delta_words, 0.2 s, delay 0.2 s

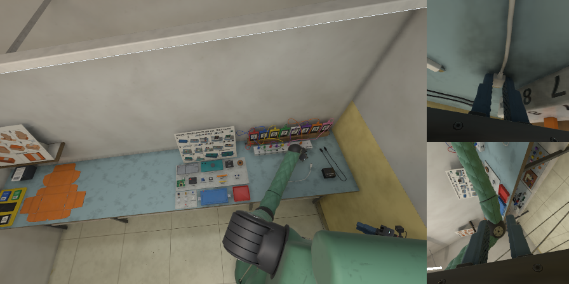R 587 1130 146, -72 43 55, 26 90 -35, 24. L 513 1405 680, 53 82 22, -38 0 93, 15. Base. Camera 1422, -10 85 51, 99 11 0

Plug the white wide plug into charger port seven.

R right 0 tipaway 0 L up 10 tipaway 0 close 15 B500500500
